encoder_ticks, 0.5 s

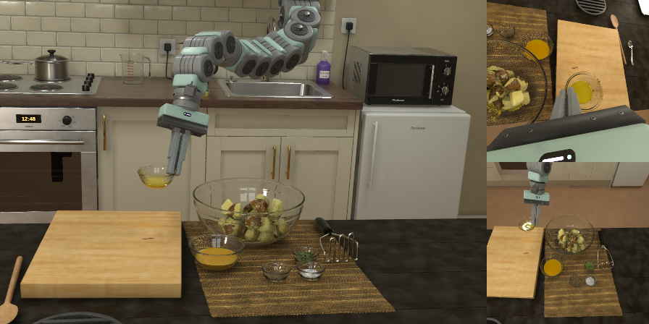R joints 0 18 26 11 36 -27 -48, 738 -404 158, 45 -19 -87, 15 -95 28, 5. Torso joints 436. Base. Camera 2290 -479 620, -95 14 -27, 14 99 4
2050,2255,2348,2177,2456,1741,1499,5,436,0,0,2048

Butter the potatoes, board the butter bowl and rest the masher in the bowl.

2130,2280,2288,2117,2389,1803,1370,0,436,0,0,2048
